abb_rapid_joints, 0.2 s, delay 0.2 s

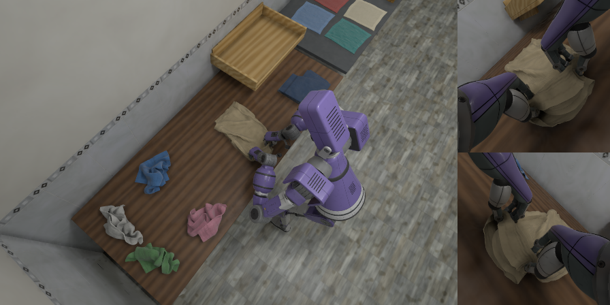R joints 82 43 -89 135 21 -80 73, 376 -43 41, -1 0 -100, 93 36 -1, 3, tips 19 35 124, 26 53 125, 4 51 126, -12 48 122. L joints 42 37 -45 136 16 -86 41, 384 79 41, -1 0 -100, -94 33 0, 4, tips 16 -44 123, 20 -65 125, 3 -62 125, -12 -57 121. Torso joints 423. Base. Camera 126 714 1583, 24 -33 -91, -78 -63 2
T_ROB_R: MoveAbsJ [81.8,42.9,-89.4,135.5,20.8,-80.0,73.4], vmax, fine, tool0;
T_ROB_R: g_MoveTo 2.6;
T_ROB_R: Set_thumb [19.1,34.8,124.2];
T_ROB_R: Set_index [26.3,53.4,125.5];
T_ROB_R: Set_middle [4.5,51.4,125.6];
T_ROB_R: Set_ring [-12.4,47.6,122.0];
T_ROB_L: MoveAbsJ [42.1,37.1,-44.8,136.4,15.9,-86.5,40.6], vmax, fine, tool0;
T_ROB_L: g_MoveTo 4.0;
T_ROB_L: Set_thumb [16.0,-44.4,123.0];
T_ROB_L: Set_index [20.1,-64.8,124.6];
T_ROB_L: Set_middle [3.4,-62.0,124.8];
T_ROB_L: Set_ring [-12.1,-56.7,120.8];
Set_torso [423.1];
Set_base [0.0,0.0,0.0];

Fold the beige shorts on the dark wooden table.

T_ROB_R: MoveAbsJ [88.7,43.4,-85.4,136.3,30.2,-81.4,71.4], vmax, fine, tool0;
T_ROB_R: g_MoveTo 0.0;
T_ROB_R: Set_thumb [18.6,66.0,110.0];
T_ROB_R: Set_index [19.0,35.4,116.8];
T_ROB_R: Set_middle [4.7,40.2,120.1];
T_ROB_R: Set_ring [-12.2,47.9,121.3];
T_ROB_L: MoveAbsJ [49.8,34.1,-41.5,136.6,22.9,-94.3,39.4], vmax, fine, tool0;
T_ROB_L: g_MoveTo 0.0;
T_ROB_L: Set_thumb [19.2,-70.3,109.3];
T_ROB_L: Set_index [19.8,-49.8,119.7];
T_ROB_L: Set_middle [4.1,-53.1,121.8];
T_ROB_L: Set_ring [-11.9,-54.9,120.1];
Set_base [0.1,0.1,0.0];
